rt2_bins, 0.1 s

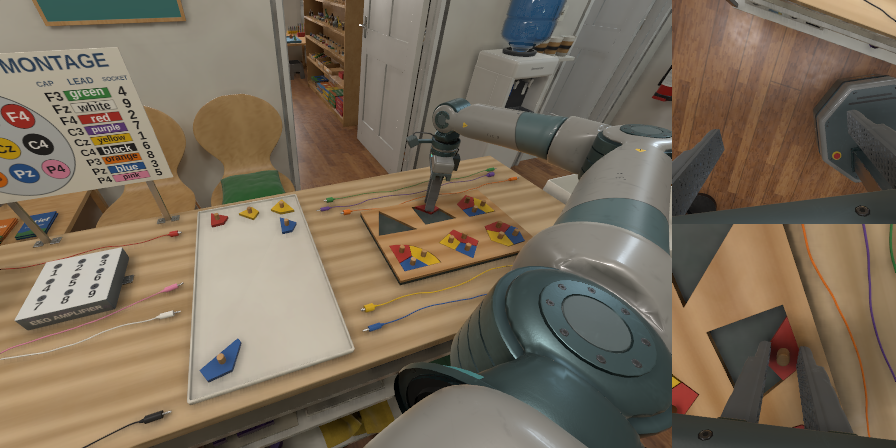R 404 -743 36, -1 0 -100, 55 -83 0, 28. L 390 410 228, 0 0 -100, 0 -100 0, 128. Base. Head -45 41. Camera 112 -60 555, 53 -53 -66, -71 -71 0

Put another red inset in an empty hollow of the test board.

0 128 128 128 128 128 128 199 128 128 128 128 128 128 0 128 128 128 128 128
